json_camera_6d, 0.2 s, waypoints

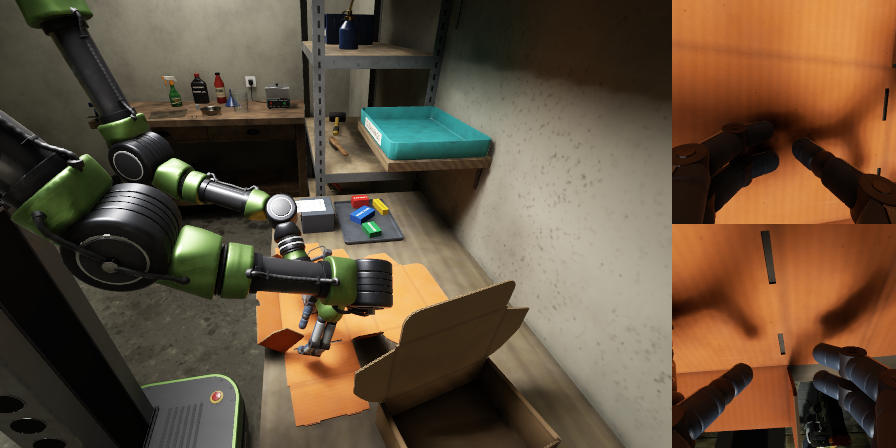R -63 237 651, -47 79 40, 22 54 -81, 45, tips 0 -33 145, 12 30 147, -12 29 146. L -60 197 755, 25 89 38, 18 34 -92, 11, tips 0 15 145, 12 -17 146, -12 -10 143. Base. Camera 599, 1 -84 -55
{"right": {"position": [-0.063, 0.237, 0.651], "rotation": [0.856, 0.287, 0.430, 0.224, 0.544, -0.809], "gripper": 0.045, "thumb": [0.000, -0.033, 0.145], "index": [0.012, 0.030, 0.147], "middle": [-0.012, 0.029, 0.146]}, "left": {"position": [-0.060, 0.197, 0.755], "rotation": [0.951, -0.300, 0.075, 0.181, 0.345, -0.921], "gripper": 0.011, "thumb": [0.000, 0.015, 0.145], "index": [0.012, -0.017, 0.146], "middle": [-0.012, -0.010, 0.143]}, "base": [0.000, 0.000, 0.000]}

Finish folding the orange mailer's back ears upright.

{"right": {"position": [-0.063, 0.219, 0.641], "rotation": [0.857, 0.283, 0.430, 0.232, 0.533, -0.814], "gripper": 0.049, "thumb": [0.000, -0.037, 0.145], "index": [0.012, 0.030, 0.147], "middle": [-0.012, 0.030, 0.146]}, "left": {"position": [-0.062, 0.209, 0.765], "rotation": [0.953, -0.295, 0.069, 0.178, 0.362, -0.915], "gripper": 0.040, "thumb": [0.000, 0.019, 0.146], "index": [0.012, -0.024, 0.149], "middle": [-0.012, -0.053, 0.150]}, "base": [0.000, 0.000, 0.000]}
